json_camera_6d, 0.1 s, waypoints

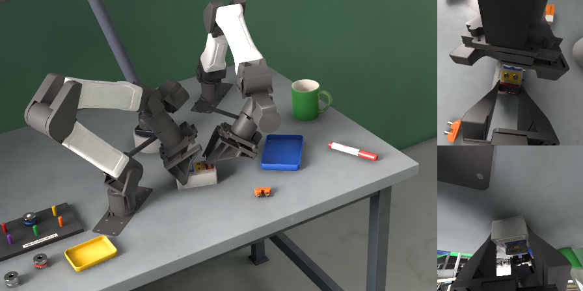R -93 73 1826, 54 68 49, -15 -50 85, 60. L -27 28 1821, -49 83 27, -15 -38 91, 39. Camera 1018, -7 -86 -51
{"right": {"position": [-0.093, 0.073, 1.826], "rotation": [-0.828, 0.535, 0.168, -0.150, -0.500, 0.853], "gripper": 0.060}, "left": {"position": [-0.027, 0.028, 1.821], "rotation": [-0.859, -0.405, -0.314, -0.153, -0.383, 0.911], "gripper": 0.039}}

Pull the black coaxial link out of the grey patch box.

{"right": {"position": [-0.094, 0.073, 1.826], "rotation": [-0.830, 0.533, 0.167, -0.150, -0.501, 0.852], "gripper": 0.050}, "left": {"position": [-0.039, 0.018, 1.810], "rotation": [-0.829, -0.463, -0.313, -0.153, -0.350, 0.924], "gripper": 0.029}}
